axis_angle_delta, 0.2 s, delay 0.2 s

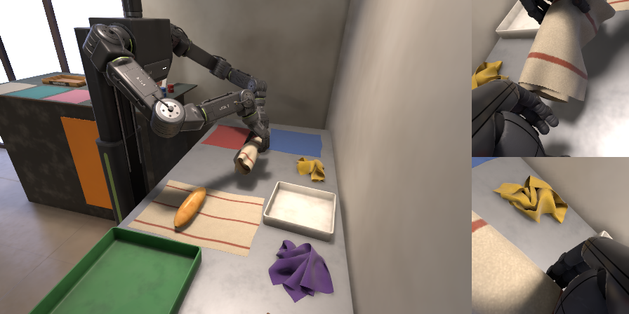R 551 -34 923, -17 0 -99, 99 0 -17, 55, tips 14 -11 103, 17 58 106, 3 56 106, -11 53 102, -23 50 92. L 501 152 912, -26 0 -97, -69 70 18, 32, tips 13 -17 104, 17 -61 105, 3 -62 106, -10 -63 102, -23 -64 92. Base. Camera 695 -962 1383, -21 85 -48, 97 26 3

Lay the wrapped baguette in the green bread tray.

right position: 0.0 0.0 0.0; rotation: -0.07 1.00 -0.01 0.1; gripper: 4.0; thumb: -0.1 2.4 0.3; index: 0.0 -1.2 -0.3; middle: 0.1 -0.7 -0.3; ring: 0.0 -0.3 -0.1; little: 0.0 0.0 0.0
left position: 0.0 0.0 0.0; gripper: 3.2; thumb: 0.0 -0.1 0.0; index: 0.0 0.0 0.1; middle: 0.0 0.0 0.0; ring: 0.0 0.0 0.0; little: 0.0 0.0 0.0
base: 0.0 0.0 0.0
